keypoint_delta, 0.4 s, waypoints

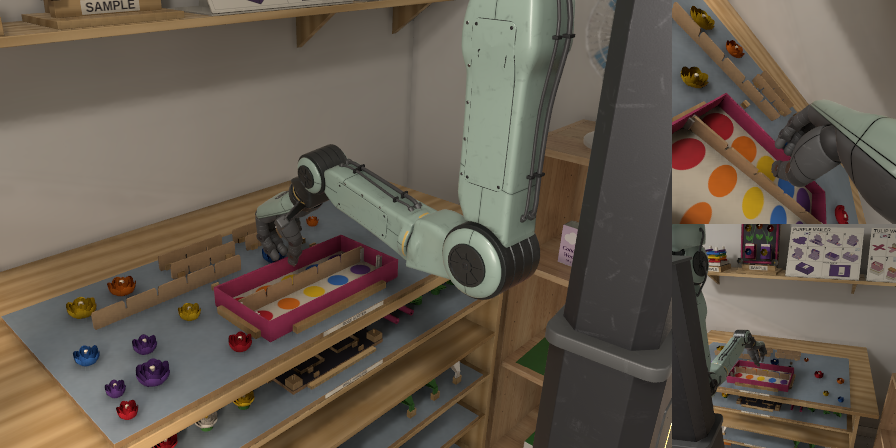R -102 566 1118, 10 97 22, -72 -8 69, 20, tips 19 37 148, 31 76 150, 8 76 150, -13 48 80. Base. Camera 1506, 0 41 91, 100 0 0

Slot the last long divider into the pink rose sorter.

R359498535454504444451505454t500500500i500499500m500500500r500500500 B500500500
